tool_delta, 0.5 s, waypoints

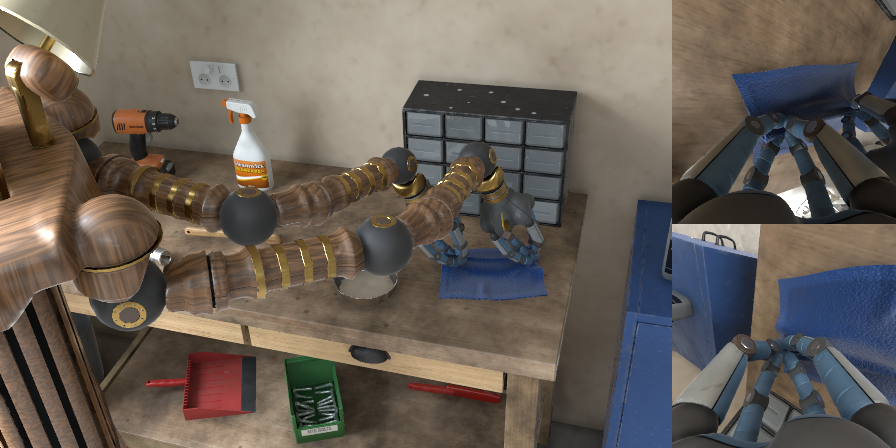R 348 1199 1530, 43 90 -3, -58 31 75, 3, tips 0 -13 177, 14 -3 181, -2 10 180, -9 -2 181. L 179 1200 1539, 44 90 -2, 67 -31 68, 2, tips 0 10 181, 11 3 181, -3 -12 181, -14 -2 181. Camera 2151, -5 58 82, 100 9 0

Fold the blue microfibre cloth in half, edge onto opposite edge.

R486486478496490520497t500522485i459503470m502462471r538502469 L499530479491502521498t500470479i459497468m503541469r543503469
